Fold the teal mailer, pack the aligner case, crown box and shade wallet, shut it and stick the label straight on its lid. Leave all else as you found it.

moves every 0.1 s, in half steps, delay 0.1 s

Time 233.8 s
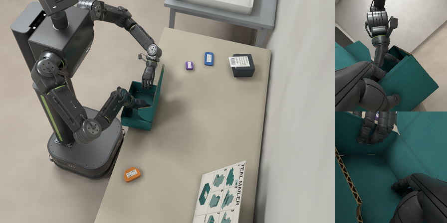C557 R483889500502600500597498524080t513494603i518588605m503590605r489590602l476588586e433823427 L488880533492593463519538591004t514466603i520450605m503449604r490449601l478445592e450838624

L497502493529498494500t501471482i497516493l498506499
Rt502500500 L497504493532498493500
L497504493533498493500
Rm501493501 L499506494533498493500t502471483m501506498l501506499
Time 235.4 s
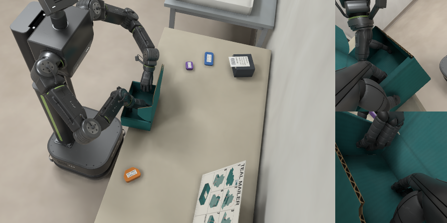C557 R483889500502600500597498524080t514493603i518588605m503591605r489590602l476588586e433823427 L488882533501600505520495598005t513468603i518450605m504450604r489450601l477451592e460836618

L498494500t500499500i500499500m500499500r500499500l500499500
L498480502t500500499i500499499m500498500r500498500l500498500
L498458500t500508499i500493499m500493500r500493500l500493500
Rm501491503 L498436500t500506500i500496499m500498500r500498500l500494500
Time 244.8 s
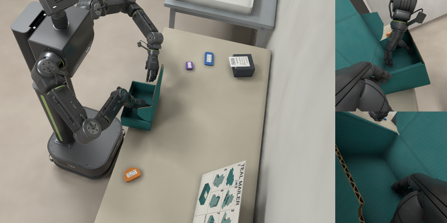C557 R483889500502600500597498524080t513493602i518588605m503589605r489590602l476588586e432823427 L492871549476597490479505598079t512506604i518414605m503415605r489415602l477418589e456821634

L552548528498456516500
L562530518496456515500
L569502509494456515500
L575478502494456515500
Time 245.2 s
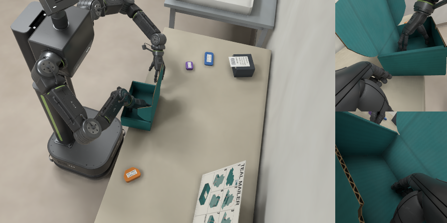C557 R483889500502600500597498524080t513493602i518588605m503589605r489590602l476588586e432823427 L500879553470594481456504590079t512507604i518414605m503415606r489415602l477417588e454823634

Rm502491503 L578454496492456515500
L578438494490456513500
L576426496488456512500
L574420495486456512500
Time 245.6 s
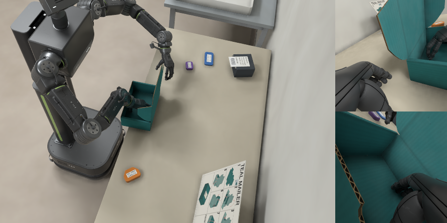C557 R483889500503600500597497524080t514493602i518588605m503590605r489590602l476588586e432823427 L513872553469590469435504576079t512507604i518414605m503415606r489415602l477417588e456824632

L567418498486456514500
L559418497483458516500
Rm501491502 L549422498481458515500
L539432498481458515500
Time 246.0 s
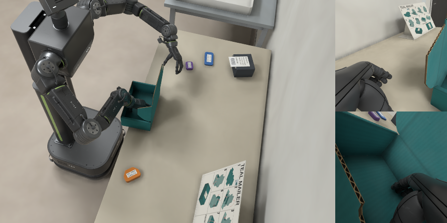C557 R483889500503600500597497524080t514493602i518588605m504590606r489590602l476588586e432823427 L524859552471584454418503558079t512507604i518414605m503415606r489415602l477417588e459821632

L529442498479460515500
L520454499481462515500
L511470498486474510500
hold
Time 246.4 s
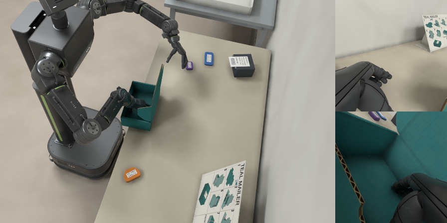C557 R483889500503600500597497524080t514493602i518588605m503590605r489590602l476588586e432823427 L529849551476576440407500538079t512507604i518414605m503415606r489415602l477417588e460819633

Rm501491501 L500494498496494501500
hold
hold
hold
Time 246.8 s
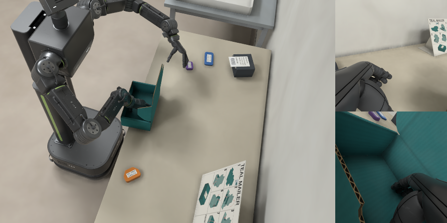C557 R483889500502600500597498524080t514493602i518588605m503590605r489590602l476588586e432823427 L530848551477574437406500534079t512507604i518414605m503415606r489415602l477417588e459818634

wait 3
Rm501491502
hold
hold
Rm501491503
hold
hold
Rt500499501m502491502
hold
Rt500501501
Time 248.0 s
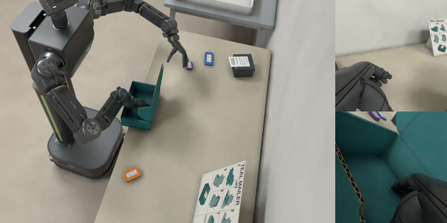C557 R483889500503600500597497524080t514493603i518588605m503590605r489590602l476588586e432823427 L530848551477574437406500534079t512507604i518414605m503415606r489415602l477417588e459818634

hold
Rt499502500
Rt499502500
hold
Rt499501500m501492502
hold
hold
hold
Rt499501500
Rm502492502
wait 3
Rt498501500
hold
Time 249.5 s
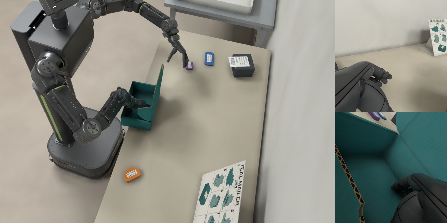C557 R483889500502600500597498524080t513493603i518588605m503590605r489590602l476588586e432823427 L530848551477574437406500534079t512507604i518414605m503415606r489415602l477417588e459818634

hold
hold
Rm502492501
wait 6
Rm502492502
hold
hold
Rm502491503
Rt498501500
hold
hold
hold
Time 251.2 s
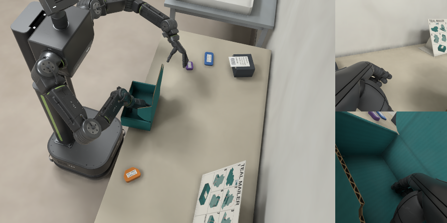C557 R483889500502600500597498524080t513493603i518588605m503590606r489590602l476588586e432823427 L530848551477574437406500534079t512507604i518414605m503415606r489415602l477417588e459818634

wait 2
L501502470487500506500
L501502439472500512500e514538466
Rt499501500m501491502 L502504413459500514500e516556450
L496504410457500516500
Rt500501500m501491501 L471502443468500511500
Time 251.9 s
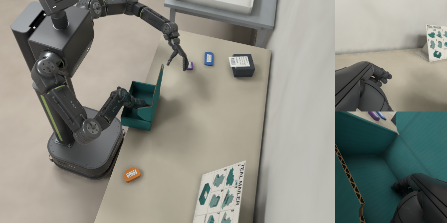C557 R483889500502600500597498524080t513493603i518588605m503590606r489590602l476588586e432823427 L530848544474565429406500534079t512507604i518414605m503415606r489415602l477417588e461823629

L444500483
Rt500501500 L426500509
L421504516
L426508509
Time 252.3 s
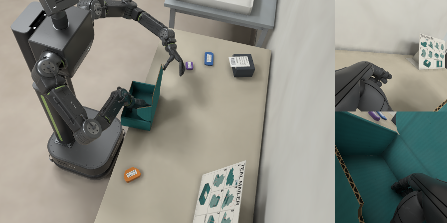C557 R483889500502600500597498524080t513493603i518588605m503590605r489590602l476588586e433823427 L523848537471553420406500534079t512506604i518414605m503415606r489415602l477417588e457827630

L433510500
L440510493
L446510485t501503500
L451508476500500500500t502504500
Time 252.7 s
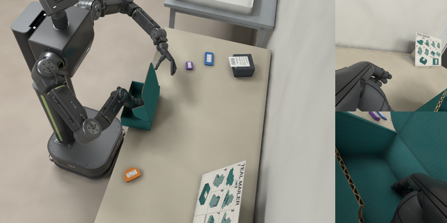C557 R483889500502600500597498524080t512493603i518588605m503589605r489590602l476588586e433823427 L512850538471553420406500534077t512504604i518414605m503415606r489415602l477417588e452823636

Rm501492503 L456506469500498500500
Rt501501501m501493503 L466500460500496500500t502505499
L475496454500494500500
Rt501498501 L488490446500492500500t502504499
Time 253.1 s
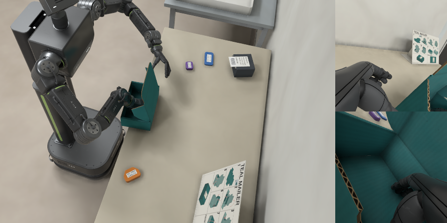C557 R483889500502600500597498524080t512493603i518588605m504588605r489590602l476588586e432823427 L506851534472553420406500533078t512505605i518414605m503415606r489415602l477417588e450823636

Rt501498500 L501486443500492500500t502500500i500501500m500502500r500502500l499500500
Rm500495502 L508486451500492500500t501496501i499500500m500501500
Rm500496502 L509488459500492500500t501485503i500505501m500503500r500504500l500502501
Rt501500500 L507492467t502472502i499512502m500507500
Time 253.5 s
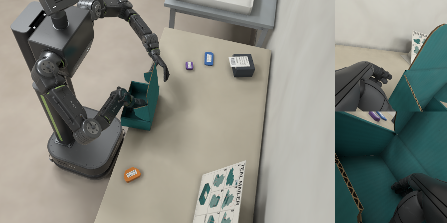C557 R483889500503600500597497524080t513492603i518588605m504588606r489590602l476588586e432823427 L505849526475553419405500530078t511507604i518415606m503416605r489416602l477418589e451830631

L507492471500494500500t502469500i500515502m500508500r500503500l500501501
Rt501501500m500496501 L504496474t501479499i500509501m500505500
Rm500496501 L503498480500496500500t501495499i500502500m500503500r500502500l500501501
Rm500497501 L501500484500496500500t500511498i500502498m500508500r500511500l500508502
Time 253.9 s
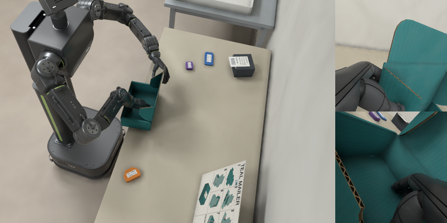C557 R483889500503600500597497524080t513492603i518588605m504588606r489590602l476588586e432823427 L506848521477553418404500527041t512480606i517429608m503424605r489420602l477419590e453835626

Rt500501500 L500500486t500515498m500507500r500510500l500506502
L498500486500496500500t501514498i500501498m500504500l500504501
Rt500502500 L498500486t501505499i500495499m500502500r500501500l500500499
L500500490i500501500m500504500r500504500l499501499
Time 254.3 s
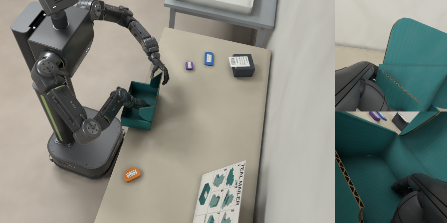C557 R483889500502600500597498524080t513492603i518588605m504589605r489590602l476588586e432823427 L506848519479553418403500525050t511493604i517431606m503430606r489429602l478428593e453837623

Rm499497501 L501500492t501494501m500501500r500506500l499503499
L501500492t501490501i500506500m500501500l499504499
Rm499498502 L501500492t501490500i500505499m500501499r500504500l499504498
Rm499498502 L501500492t501491499i500504499m500503499r500503500l500503499
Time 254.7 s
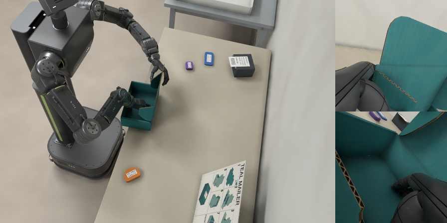C557 R483889500502600500597498525080t513493603i518588605m504589605r489590602l476588586e432823427 L506848518479553418403500524047t512492604i517432606m503432606r489434602l477433593e453839622

Lt501493499i500504499m500504499r500504500l500503500
L501500494t501494500i500503500m500504500r500504500l500504500
Lt501495500i500503500r500504500
L501500496t501494499i500503500m500503500r500503500l500503500
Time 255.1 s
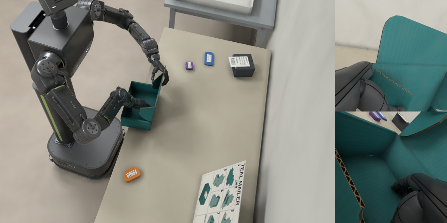C557 R483889500502600500597498525080t513493603i518588605m503589605r489590602l476588586e432823427 L506848517479553418403500524035t512485604i517437605m503436605r489439602l477437592e453839621

Rm500498501 L501500496t501494499i500504500m500503500r500503500l500503500
L503500494t501493499i500504500m500503500
Rm500499501 Lt500492499i500505500m500503500r500502500l500502500
Lt500491499i500506499m500503500r500502500l500502500
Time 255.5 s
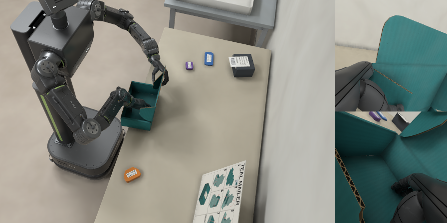C557 R483889500502600500597498525080t513493603i518588605m503589605r489590602l476588586e432823427 L507848516479553418403500524029t513481604i517440605m503440605r490443602l477441592e453840620

Lt500491499i500507499m500503500r500503500l500503500
Lt501490498i500507499m500504500r500503500l500503500
Lt501490497i500508498m500504499r500503500l500503500
Rm499499501 Lt501489497i500508498m500505499r500503500l500503500
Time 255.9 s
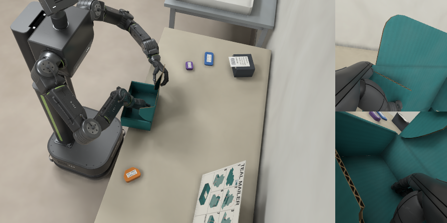C557 R483889500502600500597498525080t513493603i518588605m504589605r489590602l476588586e432823427 L507848516479553418403500524018t513475603i517445604m503443605r490445602l477444592e453840620

Lt500497500i500502500m500501500r500501500l500501500
L500498502t500504501i500497501m500497501r500498500l500498500
L499498508
L496500515t500504500i500496500m500496500r500497500l500497500
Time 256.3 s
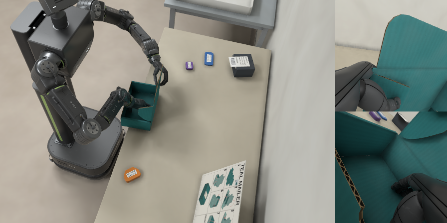C557 R483889500502600500597498525080t513493603i518588605m504589605r489590602l476588586e432823427 L507848516479553418403500524012t513471603i517447604m503446604r490447602l477445592e453840620

Rt500501501 L494500523500502500500t500499500i500500499m500501500r500501500l500501500
Rm499500502 L495500534500506500500t499499500i500500499m500500499r500501500l499500500
Rm499500501 L497498542500508500500t499504500i500496500m500495500r500495500l500495500
L500500549500508500500t499513501i500488501m500488501r500485500l500486500
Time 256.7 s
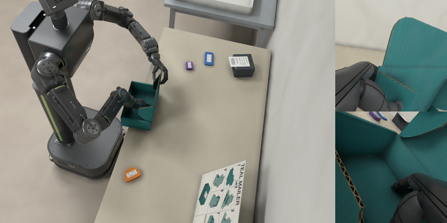C557 R483889500502600500597498525080t513493603i518588605m503589605r489590602l476588586e433823427 L506848519479553418403500525020t513476604i517444604m503444605r490446602l477444592e452837623

Rm499500501 L504500551500508500500t500521500i500480501m500484501l499481500
Rt500500499 L510500552500508500500t500527498i500480500m500482500r500483500l500482498
L514500543500508500500t501522499i500482500m500482500r500482500l500485495e507448535
L510500528t500511500i500490500r500484499
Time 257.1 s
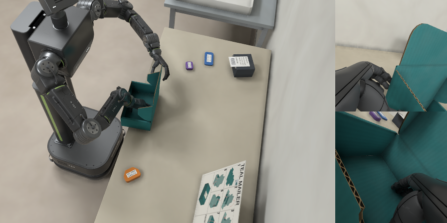C557 R483889500502600500597498525080t513493603i518588605m503589605r489590602l476588586e433823427 L506848527475553419405500530057t512496604i517425605m503428605r489430603l476424592e452829631

Lt500502501m500493500l500494497
hold
Lr500499500
hold
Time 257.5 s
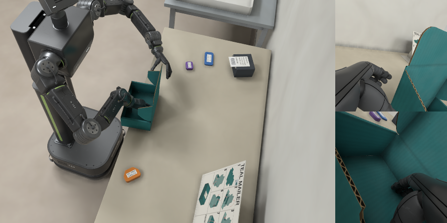C557 R483889500502600500597498525080t513493603i518588605m503589605r489590602l476588586e432823427 L508848531473553420405500532080t512507604i517415605m503415605r489415602l477417588e453825634

Rm499501501
hold
hold
hold
hold
Rm500501501
hold
hold
hold
hold
hold
Rm499501501
hold
hold
hold
hold
hold
hold
hold
hold
Rm499502501
hold
hold
hold
Rm499502500
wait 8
Rm499502501
hold
hold
hold
hold
hold
Rm500502501
hold
hold
hold
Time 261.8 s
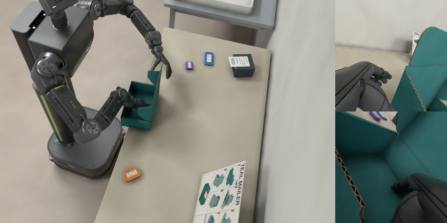C557 R483889500502600500597498524080t513493603i518588605m504590605r489590602l476588586e432823427 L508848531473553420405500532079t512507604i517415605m503415605r489414602l477416588e453825634

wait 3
Rm499502501
L500496500
R498514498e503496507 L500490500e500490500
Re503490509 L500480500e500480500
Re502486512 L500470500e500468500
Re499482516 L500462498e500460500
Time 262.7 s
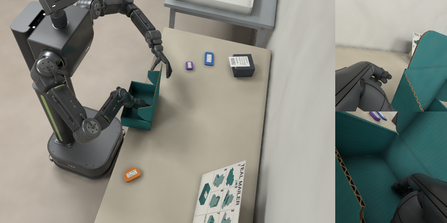C557 R483889500502600500597498524080t513493603i518588605m503590605r489590602l476588586e432822427 L508846531473553420405500532079t512507604i517415605m503415605r489414602l477416588e453823634

Re497480518 L500456498e500454500
Re497476520 L500452498e500452500
Re497476520 L500452500e500450500
Re497476520 L500452500e500452500
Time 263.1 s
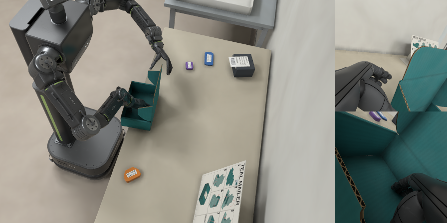C557 R483889500502600500597498525080t513493603i518588605m503590605r489590602l476588586e432819429 L508839531473553420405500532079t512507604i517415605m503415605r489414602l477416588e453816634

R498512498e497480518 L500458500e500456500
Re499484516 L500464498e500464500
L500474498e500474500
hold
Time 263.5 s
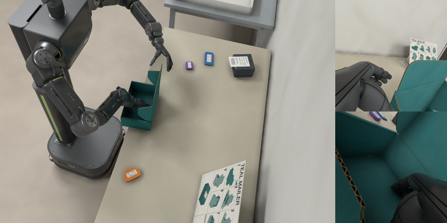C557 R483889500502600500597498525080t513493603i518588605m503590605r489590602l476588586e431815431 L508832531473553420405500532079t512507604i517415605m503415605r489414602l477416588e453809634

L500492500
hold
hold
hold
Rt501500500
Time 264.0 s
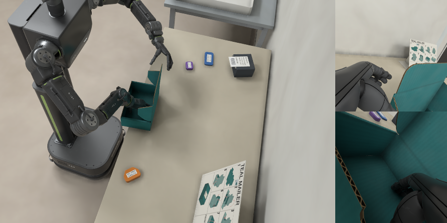C557 R483889500502600500597498525080t513493603i518588605m503590605r489590602l476588586e430814432 L508831531473553420405500532079t512507604i517415605m503415605r489414602l477416588e453807634

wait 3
R498518498499502508500 L495506503500496486500t500504499i500496499m500496500r500496500l499496498
R499522496498502510500 L489510508502492472500
R499524496 L484512514502488460500
L482512513503486456500r500499500
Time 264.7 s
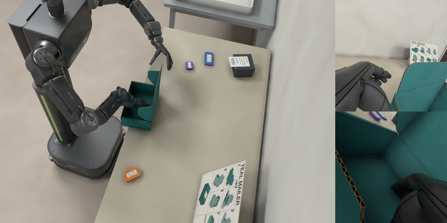C557 R483889500502600500597498524080t513493603i518588605m503590605r489590602l476588586e431814432 L507832532478555419405505530080t512509604i517412605m503412605r489411602l476413587e452807635

R499524496498500510500 L484512514503486454500m500499500
L484514514505484454500
L484514514505484454500
L482514511505484456500
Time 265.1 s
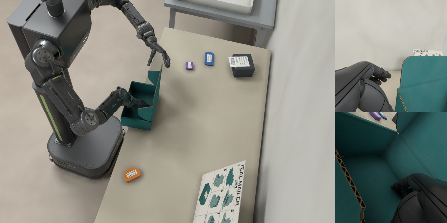C557 R483889500502600500597498524080t513493603i518588605m503590605r489590602l476588586e431814432 L505833534498559420407529523080t512510603i517412604m503410605r489410602l476412586e440815635

L478512509505484456500
L475512506507482457500
L467512501507482457500
L464512496507482457500
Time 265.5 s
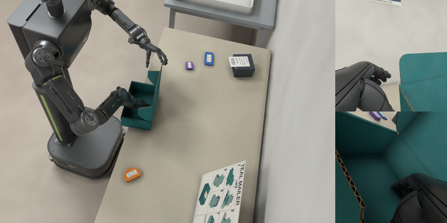C557 R483889500502600500597498524080t513493603i518588605m503590604r489590602l476588586e431814432 L501835536521559422416551517080t512510603i517412604m503410605r489410602l476412586e424825630

L459510488509482457500
L457506479511482457500
Rm499501502 L457498465511482457500
L461490453511482457500
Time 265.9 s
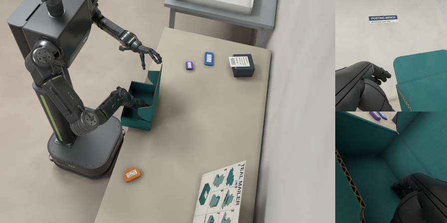C557 R483889500502600500597498524080t513494603i518588605m503590604r489590602l476588586e431814432 L495836535543555428429570511080t512510603i517412604m503410605r489410602l476412586e406833619

L471476437513484457500
Rm499500503 L486462423515484458500
L509448414515486458500
L530440410515486458500
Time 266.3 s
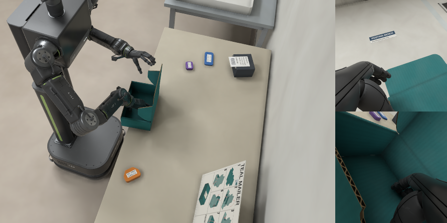C557 R483889500502600500597498524080t513494603i518588605m503591605r489590602l476588586e431814432 L490833527562547437447584511080t512510603i517412604m503410605r489410602l476412586e393838601

L548446416515488458500
L554460429512490459500
L544478452509494469500
Rm499499502
